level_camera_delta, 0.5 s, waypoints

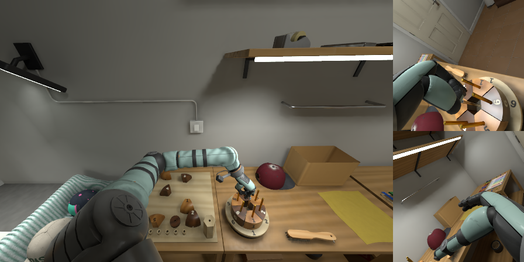R 420 462 -69, -25 2 97, 97 -6 25, 81, tips 13 -10 103, 18 89 104, 3 90 105. L 199 518 359, 2 100 3, -88 0 48, 0, tips 21 -40 70, 14 -45 106, 5 -36 63. Base. Head 46 28. Camera 1538, -1 48 88, 100 1 0

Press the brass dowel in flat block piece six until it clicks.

R499500500500499500500t500500500i500500500 L502506500481495483501t498503498i500507497m500500499 B500500500 E500500
